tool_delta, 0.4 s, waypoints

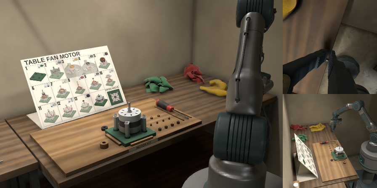R 436 558 1319, -6 99 9, 59 11 -80, 8. Base. Camera 579, -1 35 94, 100 2 0

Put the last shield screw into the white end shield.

R497480479500500500497 B500500500
